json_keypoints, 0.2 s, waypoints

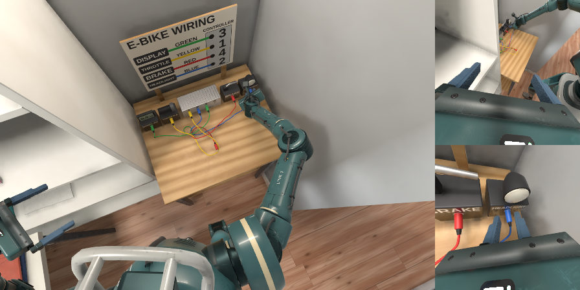R 631 -525 880, 66 -37 -66, -2 -88 47, 30. L 336 212 1252, 34 -75 -56, -94 -33 -13, 110. Base. Camera 159 -171 1836, 29 -10 -95, -37 -93 -1
{"right": {"points": [552.0, -481.4, 958.5, 631.7, -503.5, 868.0, 630.7, -547.2, 891.5]}, "left": {"points": [295.4, 302.3, 1319.4, 275.5, 190.7, 1243.4, 397.2, 233.4, 1260.0]}, "base": [0.0, 0.0, 0.000]}

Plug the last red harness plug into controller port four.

{"right": {"points": [545.2, -450.3, 977.1, 619.4, -484.4, 885.7, 610.1, -527.8, 907.9]}, "left": {"points": [295.0, 302.5, 1319.4, 275.1, 190.9, 1243.5, 396.8, 233.7, 1260.0]}}
